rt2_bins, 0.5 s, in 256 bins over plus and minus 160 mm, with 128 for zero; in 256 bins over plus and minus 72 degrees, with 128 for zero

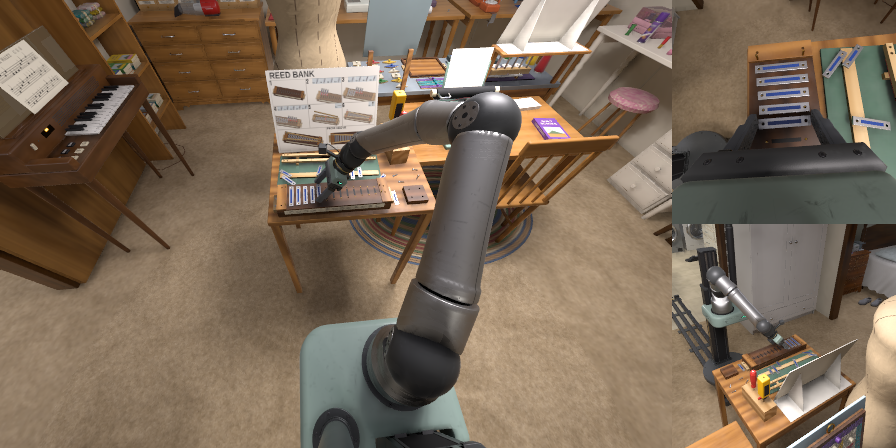R 584 146 826, 0 61 -79, 100 0 0, 77. Camera 4 143 1452, 57 -5 -82, -10 -100 0

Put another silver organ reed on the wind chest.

0 129 128 122 117 128 128 99
